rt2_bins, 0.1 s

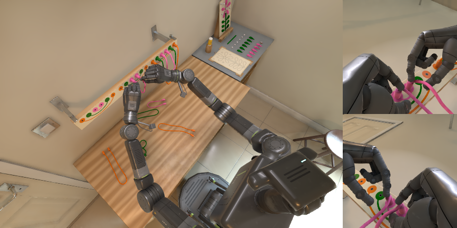R 672 -128 458, 71 65 -27, -1 39 92, 8, tips 15 30 124, 15 63 126, 7 44 74, -10 40 66, -21 39 60. L 672 -75 455, 70 -66 -28, 1 39 -92, 9, tips 15 -30 125, 15 -63 126, 6 -44 75, -10 -40 66, -22 -39 60. Base. Camera 211 189 1100, 32 -35 -88, -77 -64 -2

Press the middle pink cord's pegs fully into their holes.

0 131 128 128 128 128 128 231 128 128 128 128 128 128 128 128 128 128 128 128 128 128 128 131 128 128 128 128 128 231 128 128 128 128 128 128 128 128 128 128 128 128 128 128 128 128 128 128
